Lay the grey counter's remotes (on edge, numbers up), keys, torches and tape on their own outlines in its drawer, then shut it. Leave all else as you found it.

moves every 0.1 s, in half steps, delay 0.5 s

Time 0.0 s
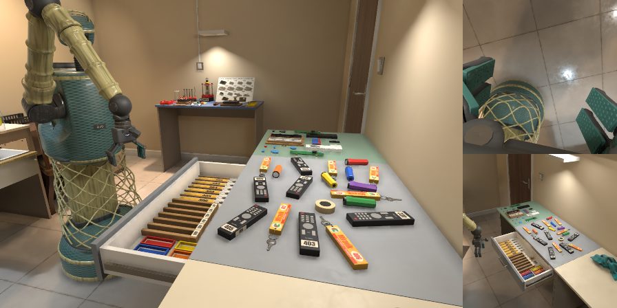C518 R390595524499600500428500430112e321442548

hold
R500498500
R500490500e500492500
R500482500e500482500
R500474500e502474500
R500468500e502466500
R500458500e500460500
R500450502e496454501
R500448502e493454502
R500452500e496456501
R500458500e500458500
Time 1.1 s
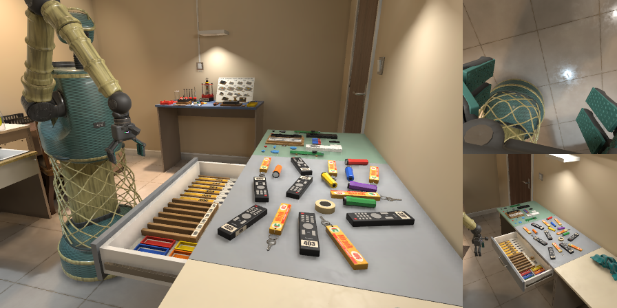C518 R390592524499600500428500430112e321439548

R502460500e502458499
R500460500e502460499
R500458500e500458500
R500456500e500458502
R500458502e500460500
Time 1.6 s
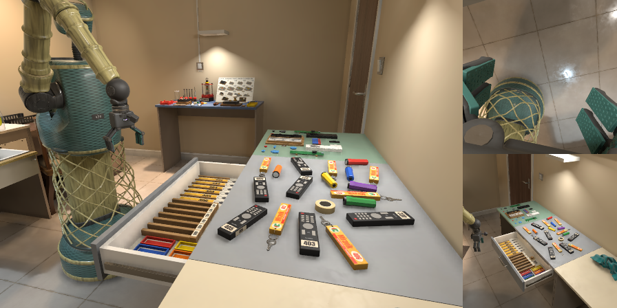C518 R390579524500600500428500430112e320427548

R500462502e500460498
R500460500e500460500
R500458500e500460500
R500460500e502460500
R500458500e500460500
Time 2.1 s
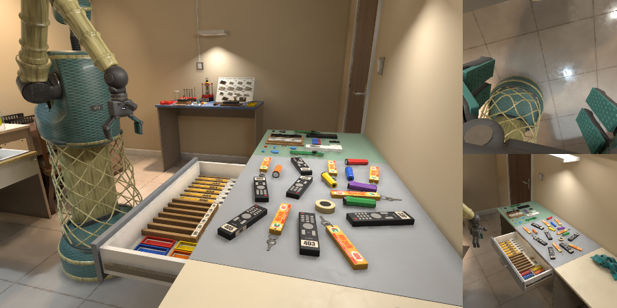C518 R390567524500600500428500430112e320415548

R502460500e500460500
R500460500e502460500
R500460502e502460500
R500458502e498458500
R500458500e498460500
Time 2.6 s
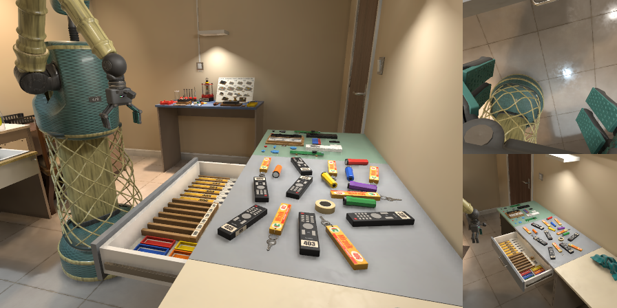C518 R390555524499600500428500430112e320402548

R500462500e502462499
R500460500e502460499
R500458500e500458500
R500458500e500458500
R500458502e500458500
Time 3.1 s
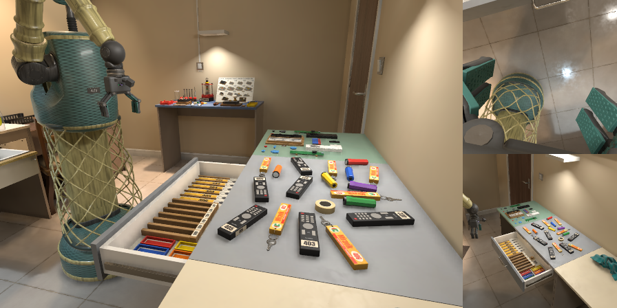C518 R390545524499600500428500430112e320393548

R500458500e500458500
R500460500e502460500
R500466500e504462499
R500472502e507466496
R500482500e505478497
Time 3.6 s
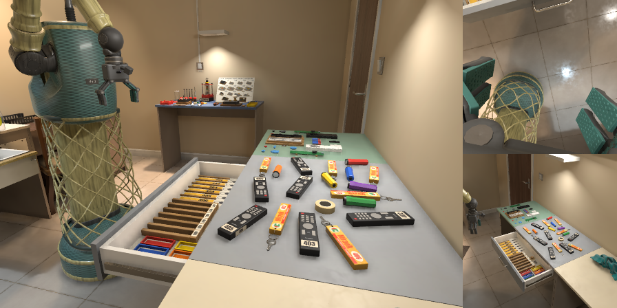C518 R390534524500600500428500430112e320382548

R502490500e502490500
hold
hold
hold
B502500498
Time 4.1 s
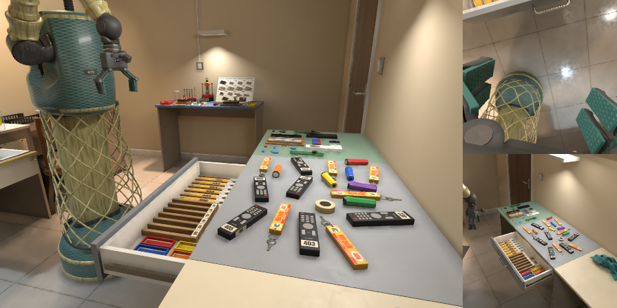C518 R390524524499600500428500430112e321370547

B508500494
B516500487
B524500480
R501502496 B531499474
R499502498 B539499468
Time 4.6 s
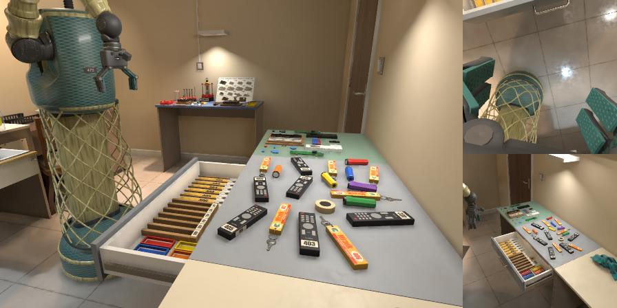C518 R390523524499600500428500430112e321370548

R499500498 B545498464
B551498459
B556498456
R499500498 B560497452
B562497448
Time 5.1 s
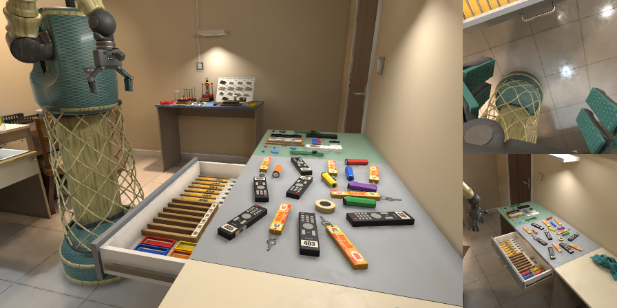C518 R389523508499600500424500435112e322370539

B564497449
B566497448
B566497447
B565497447
B564497448
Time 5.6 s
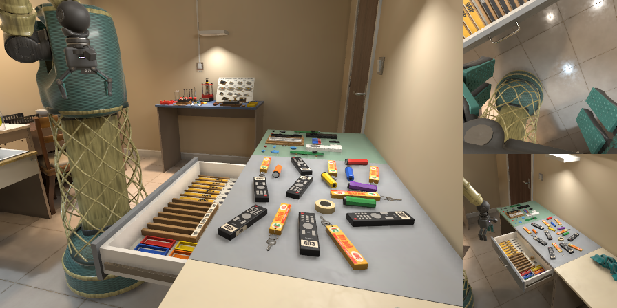C518 R383523470499600500414500449112e323370513

B561497451
B556497455
B551497459
B546498464
R501498502 B540498470
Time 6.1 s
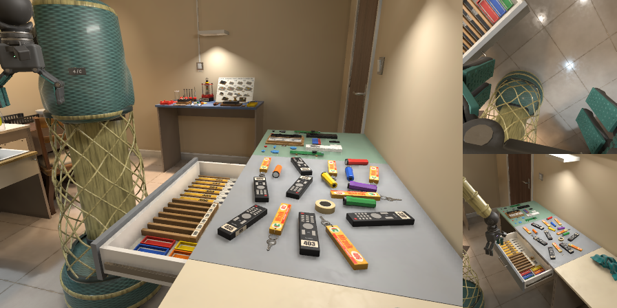C518 R368523427500600501405500467112e317370481

B533499475
B525499481
B517499486
R501496504 B509499492
hold
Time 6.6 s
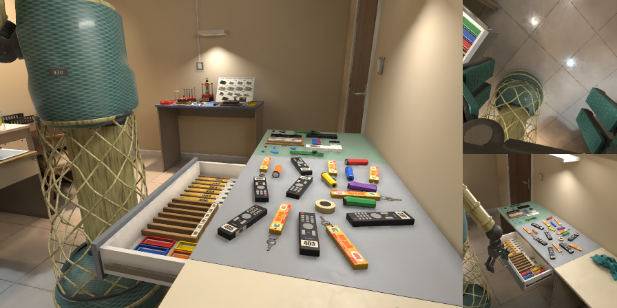C518 R350523396500600501401500483112e308370456

hold
R501500502
hold
hold
hold
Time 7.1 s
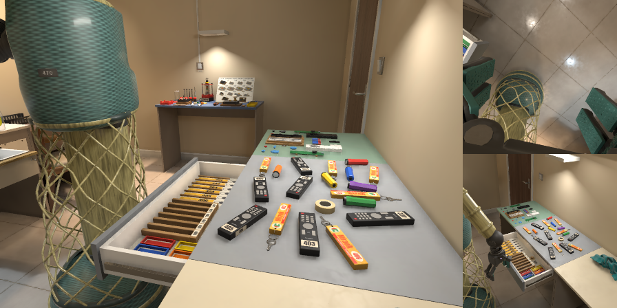C518 R343523385500600501401500488112e304370446

hold
hold
hold
B500500500
B501500504
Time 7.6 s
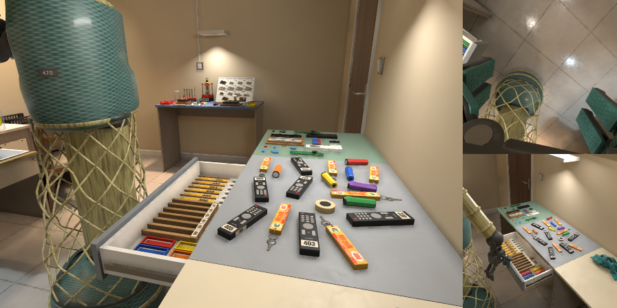C518 R343524386500600501401500488112e304370446

B502500511
B503500520
B505500527
R504500501 B506500535
B507500542
B509500549
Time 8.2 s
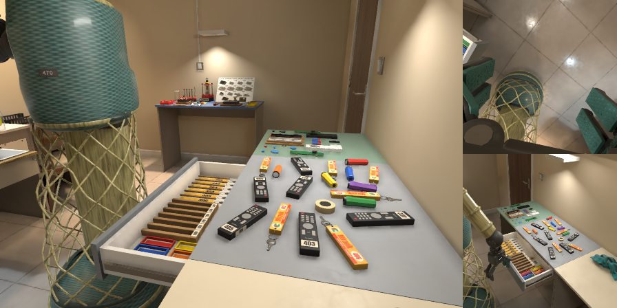C518 R343523386500600500401500488112e304370446

R502500500 B510501555
B511501562
R504500499 B512501566
B513501571
B514501575
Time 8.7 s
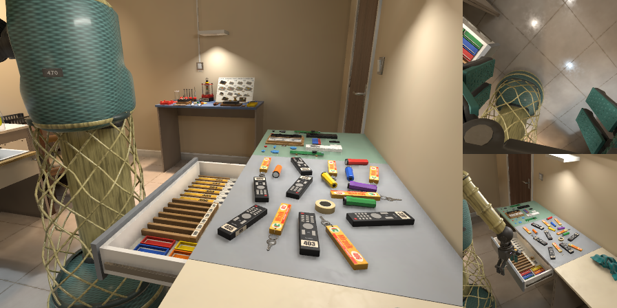C518 R361523385500600500403500478112e315370441

B515501579
B515501582
R501500502 B515501585
B516501586
B516501586
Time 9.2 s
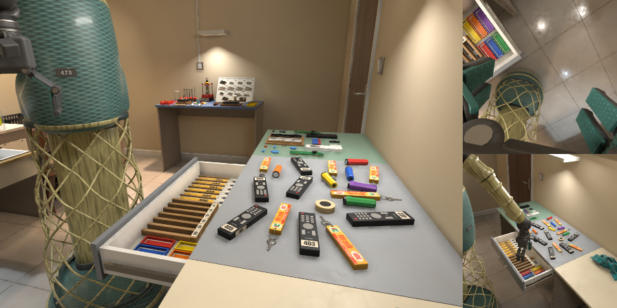C518 R399523388500600500410500456112e341370432

B516501586
B515501585
B515501583
B515501581
B514501578
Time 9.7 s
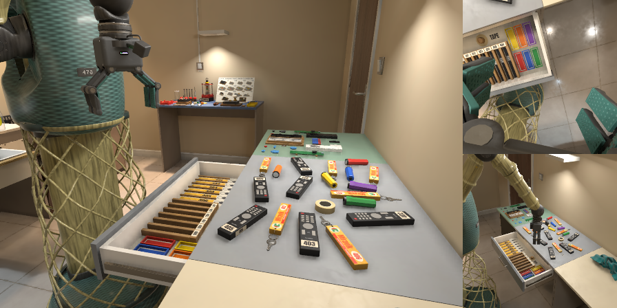C518 R445523405499600500427500431112e377370430

B513501573
B513501569
R498498500 B512501563
B511501557
B509501551
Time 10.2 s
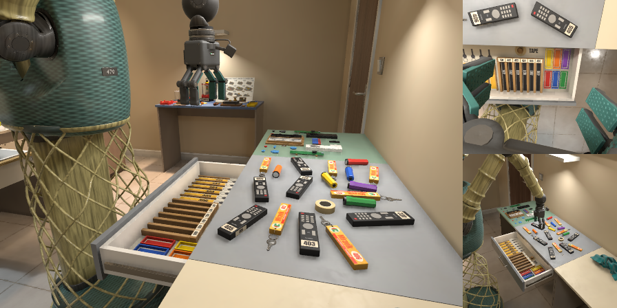C518 R484523436499600500452500412112e412370439

B508501544
B507501536
R499498498 B506501528
R499500498 B504501521
R499500498 B502500513
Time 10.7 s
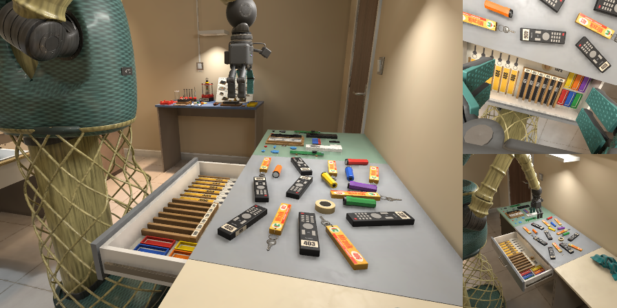C518 R508524469499600500475500403112e437370454

hold
hold
hold
hold
R500500500
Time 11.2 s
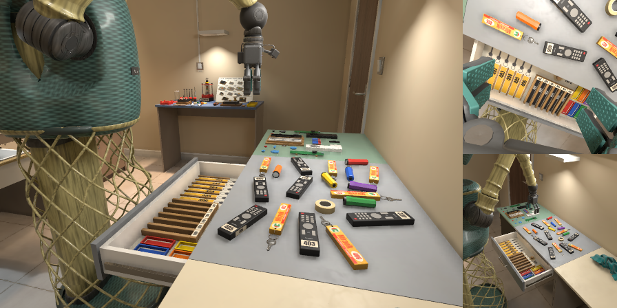C518 R517524488499600500488500401112e449370464

hold
hold
R520514501500490500460
R547532501500480500460
R576552500500468500460
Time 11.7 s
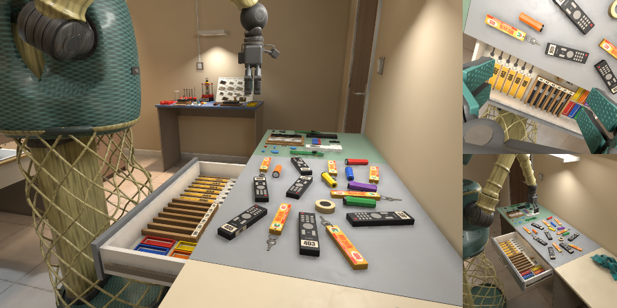C518 R517523489499600500489500401112e449370465

R595564498500460500460
R603570500500456500462
R607572501500454498500
R607572499500452498500
R607572499500452498500
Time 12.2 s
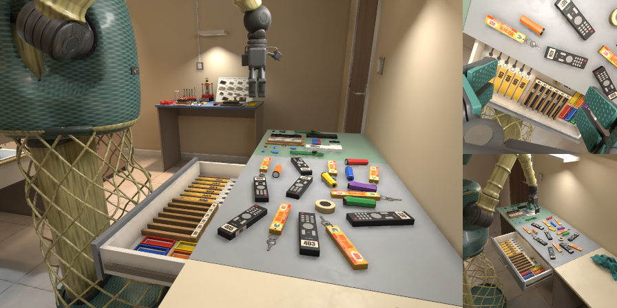C518 R522526489499600500496500400098e454374463

R607572499501452496500
R609574499501452496500
R609572499501454496500e560622481
R609572499499454498500e553628486
R607574499499452498500e550636498
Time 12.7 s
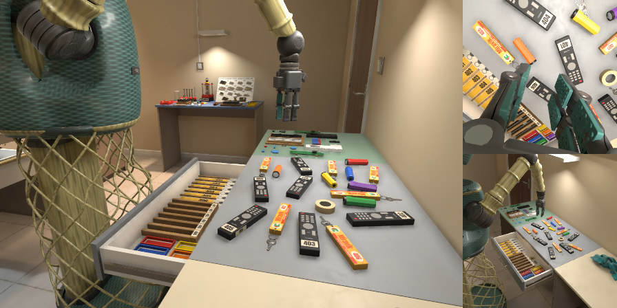C518 R549545489498600500536500407037e477398456

R607574501501452496500
R605570500501454496500
R597564501501458496500
R576550502501468496500
R551534500499478498500
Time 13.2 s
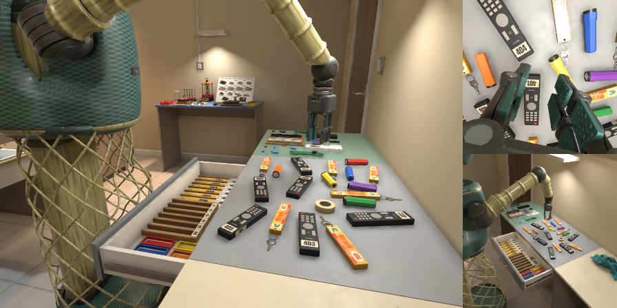C518 R579565489499600500573501431037e495431450

R526516502499488498500
hold
R501498502
hold
hold
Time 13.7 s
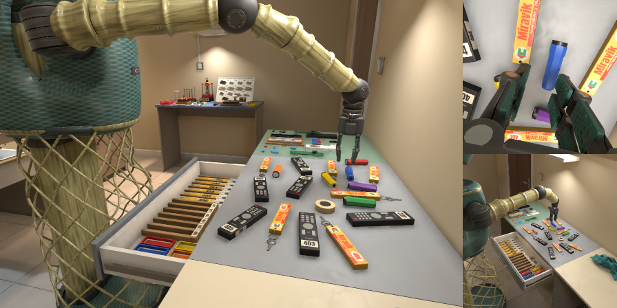C518 R605582488499600501593501464037e503469457

hold
hold
R500498502
hold
hold
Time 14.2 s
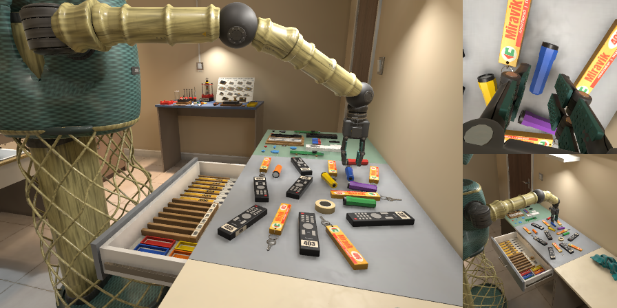C518 R608585488500600500595500469037e504475460

hold
R501518502
R501536504
R501544504
R502540500
R500536500
R500528502
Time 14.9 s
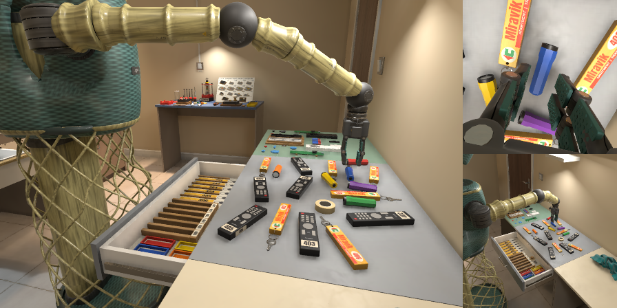C518 R608585489500600500595500469037e504475460

R500516502
hold
hold
hold
hold
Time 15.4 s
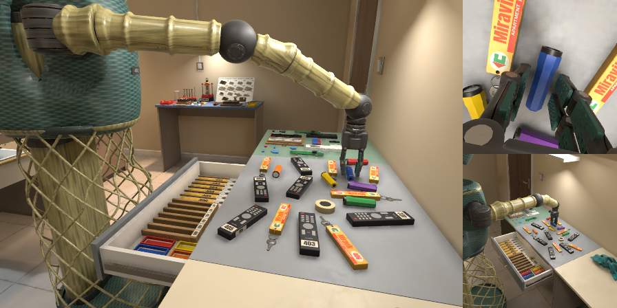C518 R608596489499600500595501469037e503485463

R500500500500500500480
hold
hold
hold
R500494502
R500474502
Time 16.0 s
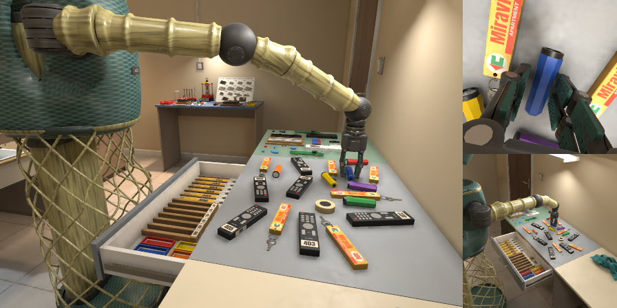C518 R609597489500600500595500469037e503487464

R494452499
R470446487500508500500
R442454476500518500500
R416470463502524500500e486380429
R398486455502530500500e480390427
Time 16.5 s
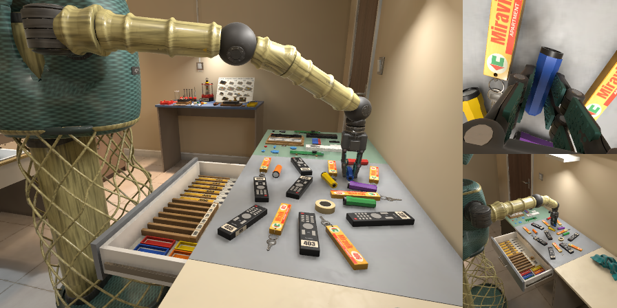C518 R608595490500600500595500469024e503485463

R386498452501534502500
R383498449501534502500
R380500451500534502500
R381498449499536504500
R381500449501536504500
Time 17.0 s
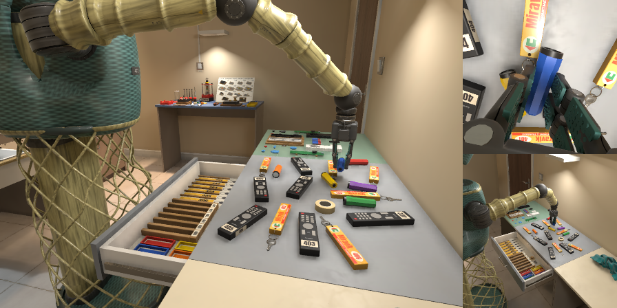C518 R595586483501600500590499456024e502462452

R383500449501534502500
R383500449500534502500
R383500449500536502500
R382500451500536502500
R383500449500534502500
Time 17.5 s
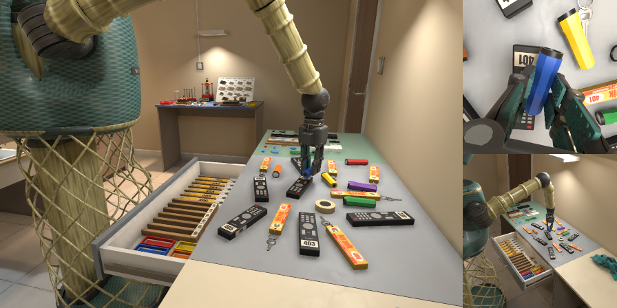C518 R563585470501600500571499430024e495435441

R383500447500534502500
R383500449500534502500
R380500451500536502500
R382500451500536502500
R383502449500534502500
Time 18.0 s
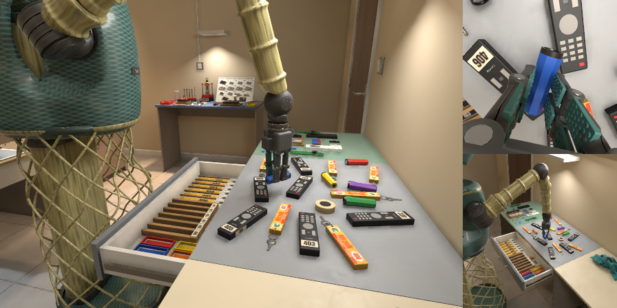C518 R531585456501600500545500411024e488418441

R385500448500534502500
R385500450500534502500
R383500449500534502500
R384504452500532502500e496510464
R386512454500530502500
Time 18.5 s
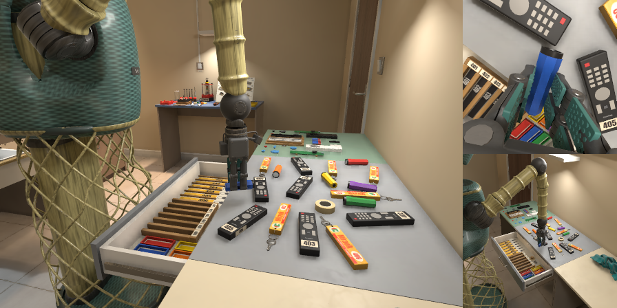C518 R499586442501600500513500401024e483409442

R395532465500522502500
R409554476500512500500
R420570483
R425578488498502501500
R429580489
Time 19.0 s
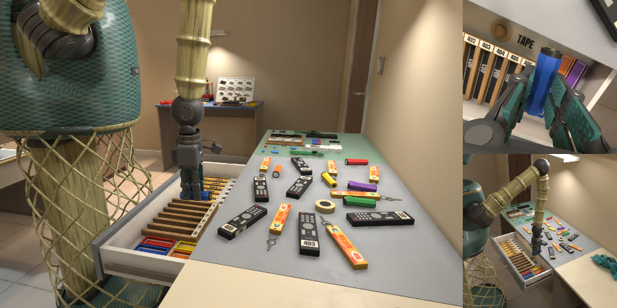C518 R468586428500600500482501402024e480409433

R434578490500500500500
R452570495
R476558498
R494536501
R498512501
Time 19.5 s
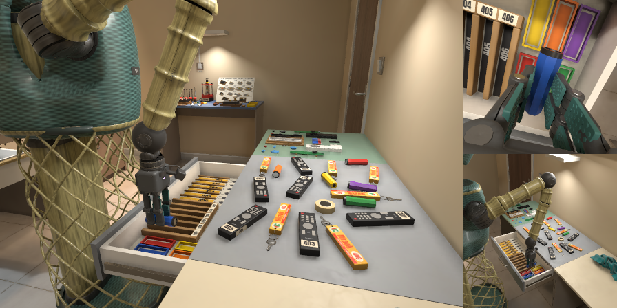C518 R444603422500600500473500404024e489431424

hold
hold
hold
hold
hold
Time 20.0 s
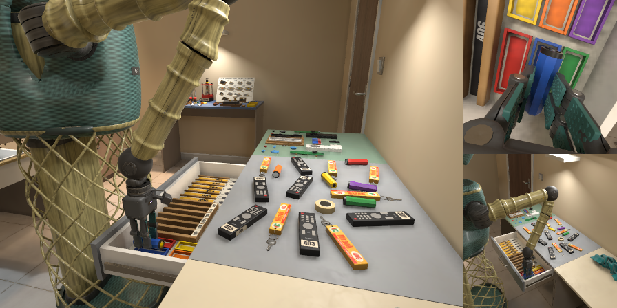C518 R436618421500600500474500404024e494455420

R502498500
hold
hold
R500500500
R500502500
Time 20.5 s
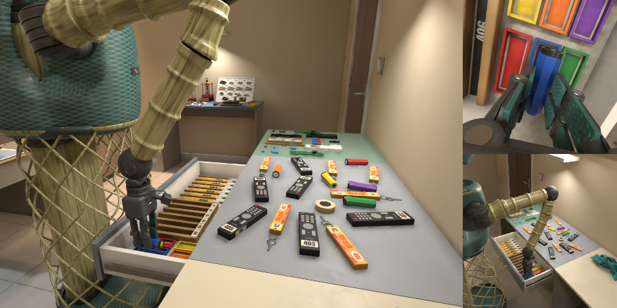C518 R436618421500600500474500404024e494456419

R501506502
R501508502
R501510502
R501510504
R501508504
R501508502
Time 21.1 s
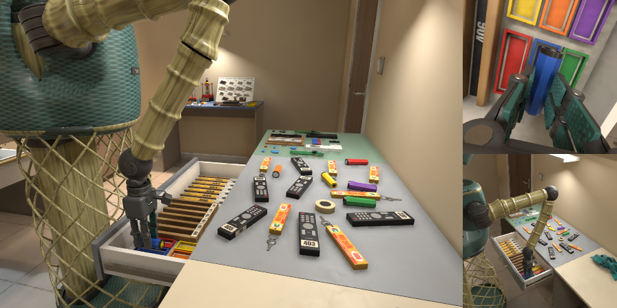C518 R436618421500600500474500404024e494456419

R501508502
R500510500
R500510500
R500510500
R500508500
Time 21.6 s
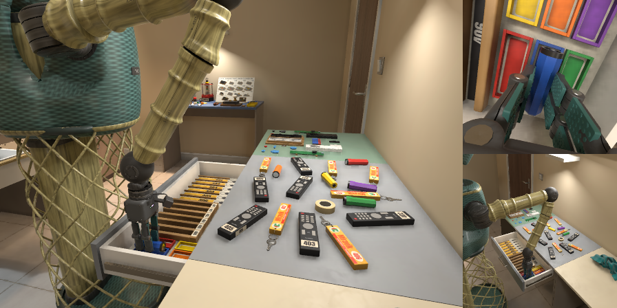C518 R436621421500600500474500404024e495458420

R500506502
hold
R500500500
hold
hold
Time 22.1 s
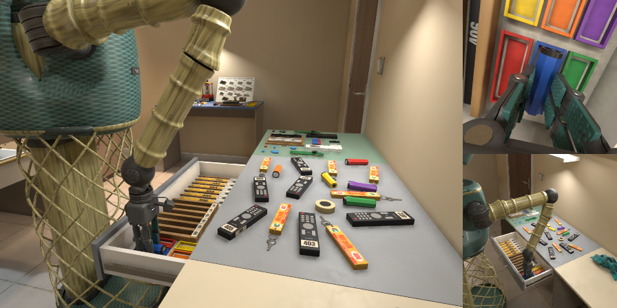C518 R437624421500600500474500404024e495461420

hold
hold
hold
R500500502500500500510
R500500502500500500504
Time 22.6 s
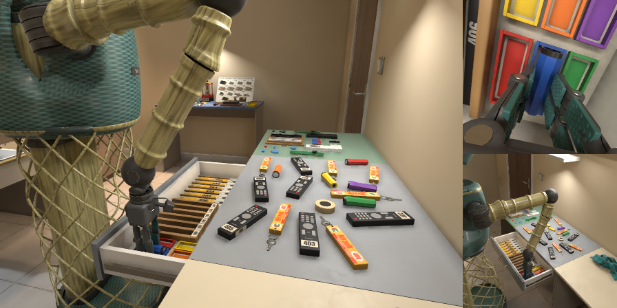C518 R437624421500600500474500404024e495461420

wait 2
R500490500
R500468500
R512444501500498498500
R540426503499494496500
R568416506499490496500
R584414508497488495500
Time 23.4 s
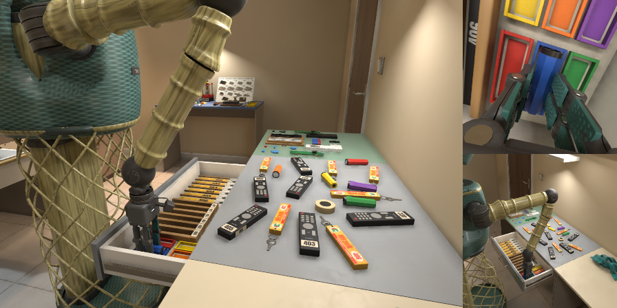C518 R437624422500600500474500404028e495462420

R593414508498486493500
R597416507499486494500
R601424508499486494500
R609440508500486492500
R617458510500486492500
